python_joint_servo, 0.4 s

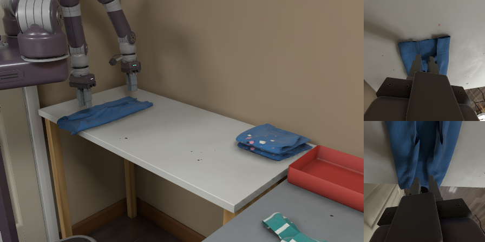R joints -63 47 41 74 -6 19 35, 245 153 78, 2 -4 -100, 55 -83 4, 24. L joints 14 59 28 69 17 27 -25, 492 264 75, 1 -13 -99, 8 -99 13, 22. Torso joints 849. Base. Camera -129 -1343 624, 44 81 -38, 88 -48 0
right.servo_j([-1.098, 0.824, 0.722, 1.285, -0.113, 0.335, 0.617])
right.gripper.move(0.024)
left.servo_j([0.237, 1.026, 0.486, 1.204, 0.300, 0.463, -0.428])
left.gripper.move(0.022)
torso.move(0.849)
base.move(0.000, 0.000, 0.000)

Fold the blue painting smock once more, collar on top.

right.servo_j([-1.074, 0.785, 0.719, 1.318, -0.020, 0.326, 0.495])
left.servo_j([0.215, 0.983, 0.479, 1.248, 0.187, 0.455, -0.331])
base.move(0.000, 0.000, 0.001)
